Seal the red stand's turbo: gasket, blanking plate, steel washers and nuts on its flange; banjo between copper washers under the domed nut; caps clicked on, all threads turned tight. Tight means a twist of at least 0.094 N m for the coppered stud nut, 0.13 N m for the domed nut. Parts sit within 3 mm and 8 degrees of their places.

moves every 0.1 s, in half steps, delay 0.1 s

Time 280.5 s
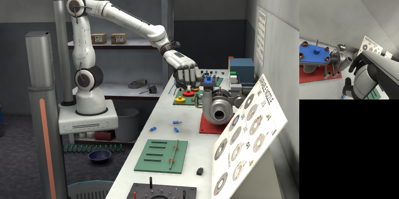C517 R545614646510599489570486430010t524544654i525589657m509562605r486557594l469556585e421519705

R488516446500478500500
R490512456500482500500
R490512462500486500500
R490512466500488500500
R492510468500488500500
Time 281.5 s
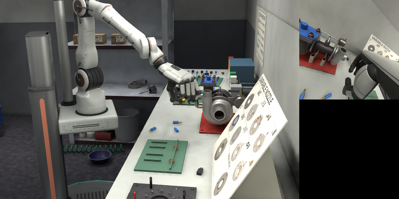C517 R539623625510599495588489455010t524544654i525589657m509562605r486557594l469556585e429519700

R488524446500476502500
R485530432500470502500
R479540418500464502500
R475548404500462504500
R473554398500462504500
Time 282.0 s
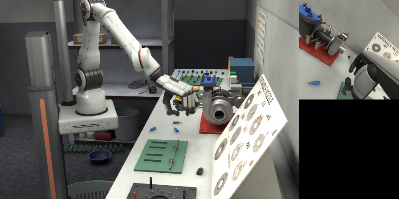C517 R535632607509600498598491481010t524544654i525589657m509562605r486557594l469556585e440522685

R473560398500462504500
R471560404500466504500
R475552422500476502500
R482536448500484502500
R490518474498492500500
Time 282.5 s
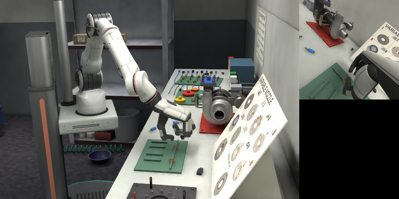C517 R528647582506600502599494511010t524544654i525589657m509562605r486557594l469556585e450536656

R496506490498498500500
R498502498
hold
hold
hold
hold
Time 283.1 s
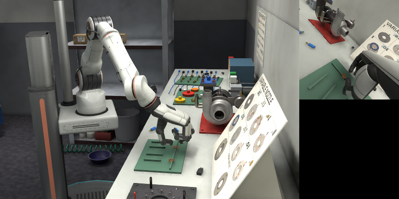C517 R527649580505600502599494513010t524544654i525589657m509562605r486557594l469556585e450540652

hold
R500498504
hold
R500498502
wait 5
R498512512
R498524520
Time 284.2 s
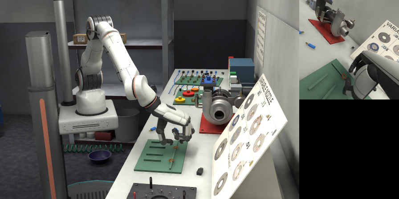C517 R527649580505600502599494513010t524544654i525589657m509562605r486557594l469556585e451539652

R498524516
R500516508
R500510502
hold
hold
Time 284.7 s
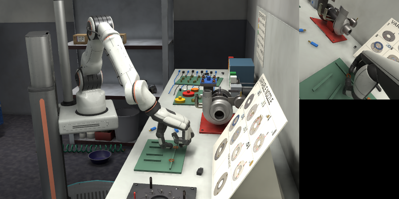C517 R527654583505600502599494513010t524544654i525589657m509562605r486557594l469556585e451540652

hold
Rt500506500i500495500
hold
Ri500495500
Ri501495500
Rt500498500i500498499l501500499
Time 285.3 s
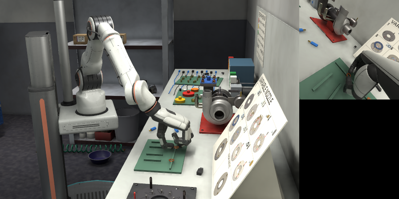C517 R527654582505600502599494513003t524549655i525585657m509562605r486557594l469556585e451540652

Rt501501499i501497498m500500496r500500496l501500497
R498498502m500499495l501500496
R498494502t501504499i501496499m500500495r500500496l501500496
R500488502i500497499m500500495r500500496l501501496
R500484502m500500496r500500496
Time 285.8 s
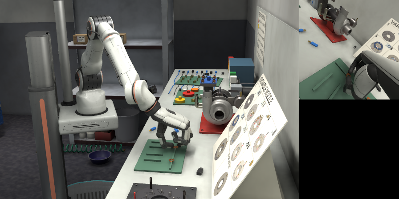C517 R527654582505600502599494513002t525549654i526583656m509561600r486557590l470556581e451540652

R500482502i500496499m500500496r500501496l500501497
R500486502m500500496r500501496l500501497
R500490500m500501496l500501497
Ri501496498r499501497l500501497
R498496502
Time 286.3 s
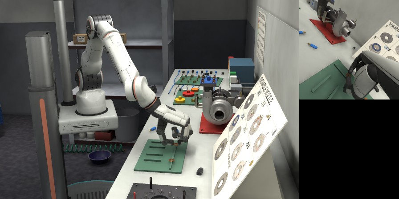C517 R527650582505600501599494513002t525549654i525583657m509562593r486558583l470558575e450539653

Rm500501499r499502498
hold
R506492510
R518480526500498500500
R534460546498496500500
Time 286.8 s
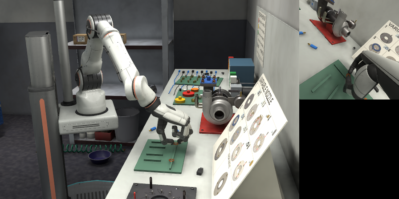C517 R527650583506600502599494513003t525549655i526583657m509563592r485560581l469559574e450538654

R549440566498494500500
R555426576500494500500
R559418578500494500500
R559416578500492500500
R559416578502492500500
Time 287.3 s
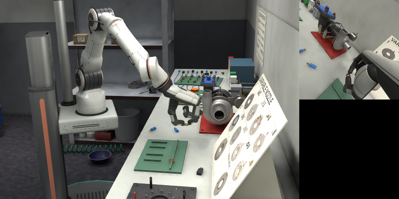C517 R540634599505600501598495518003t525549655i526583657m509563592r485560581l469559574e451531666

R559418578502492500500
R559420580502490500500
R561426583502490500500
R563432583500492498500
R567444589500492498500
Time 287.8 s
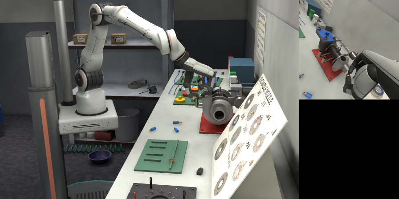C517 R559611623504600501596495526003t525549655i526583657m509563592r485560581l469559574e452526679

R571458595502492498500
R571482593502492500500
R569510591
R555526576500496498500
R536530550
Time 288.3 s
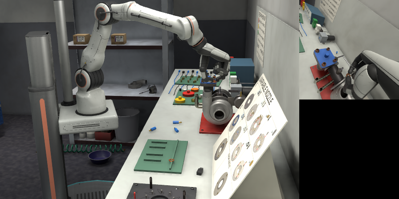C517 R578606647503600501595496532003t525549655i526583657m509563592r485560581l469559574e459528684

R518522526502498496500
R506512512
hold
hold
hold
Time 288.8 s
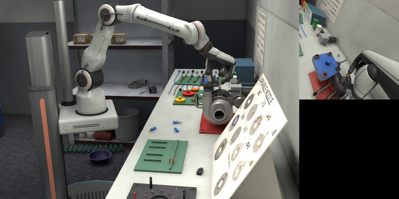C517 R582610652505600502594495534003t525549655i526583657m509563592r485560581l469559574e460528684

hold
hold
R496498498
hold
hold
hold
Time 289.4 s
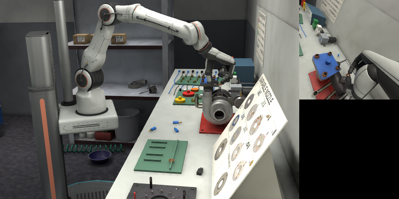C517 R582610652505600502594495533003t525549655i526583657m509563592r485560581l469559574e460528684

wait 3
R498502500
R498506500
R500508500
R500506500
R500506500
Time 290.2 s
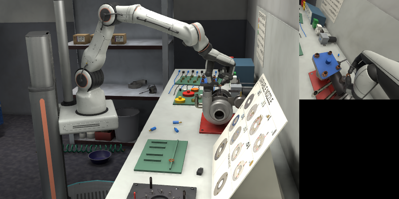C517 R582611652505600502594495533003t525549655i526583657m509563592r485560581l469559574e460528684

R500506500
R500506502
R498508502
R498510502
R498512500
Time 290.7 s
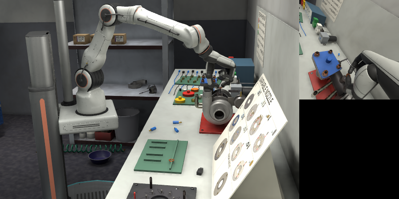C517 R582614652505600502594495533003t525549655i526582657m509563592r485560581l469559574e461529683

R498514500
R496514500
R496514502
R498512502
R498510500
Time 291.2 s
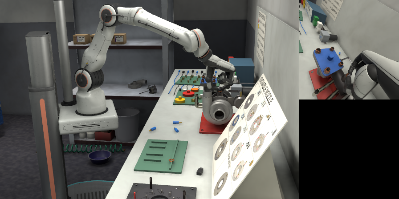C517 R582618652505600502594495533003t525549655i526582657m509563592r485560581l469559574e462529683

R498508500
hold
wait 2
Rt500502499i500498499
Rt500499500i500499500
Ri500501500
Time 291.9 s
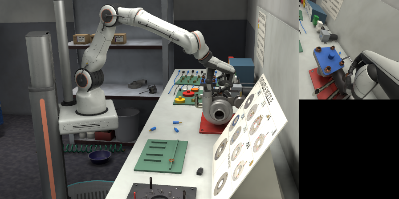C517 R582619652505600502594495533003t525548655i526582657m509563592r485560581l469559574e462529683

Rt500498500i500502500
Rt500497500i500503500
Rt500497500i499504500
Rt500494501i499506500m500499505r500498503l501498503
Rt500494500m500499508r500498506l500498505
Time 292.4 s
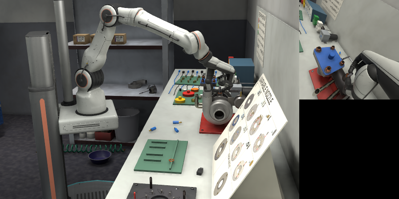C517 R582620652505600502594495533008t525545654i525586657m509563592r485560581l469558574e462529683

Rt500498500m500499510
Rt500501500m500500508
R498492500t500502500m500499504r500500503l501500502
R498478500m499500503l501500502
R496466500r500500503l501500502
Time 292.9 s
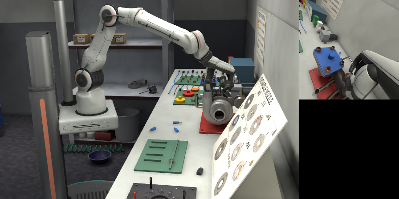C517 R582619652505600502594495534012t525543655i525590657m509561604r486558588l469556580e462529683

R496460500r500500503l501500502
R490448512500498500500r500500503l500500502
R480430534500496500500r500500503l500500503
R467428564500492500500
R457444590500488500500l501499501
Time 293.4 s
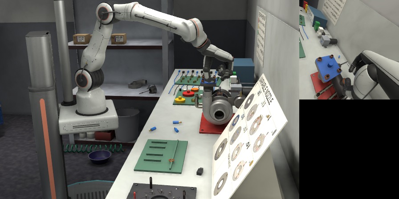C517 R579605656506600502593494535012t525543655i525591657m508562605r486558593l469556584e458527686

R451470606500486502500l501499501
R447492614500486502500
R447514614500486502500
R447534612502484502500
R449550608502482502500
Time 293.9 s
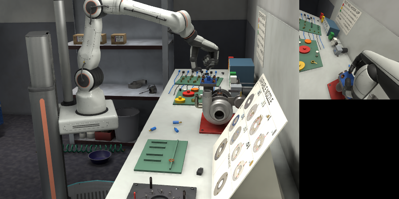C517 R566601685505600501588495547012t525543655i525591657m508562605r486558594l470555585e442521697

R453560600502482500500
R457570596502484500500
R457578592502484502500
R459584588502484502500
R461586582502486500500
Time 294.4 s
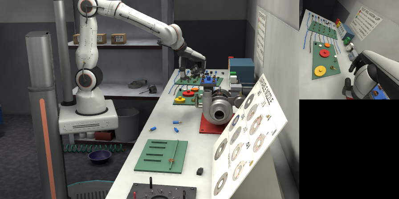C517 R554620712504600502580496560012t525543655i525591657m508562605r486558594l470555585e434519702

R463590578502486500500
R465590572502488500500
R472578558502492500500
R480556540502494500500
R488532522
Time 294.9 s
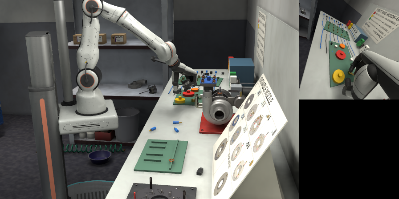C517 R546642731503600502573496568012t525543655i525591657m508562605r486558594l470555585e438520703

R494514510
R498504502502500498500
hold
hold
hold
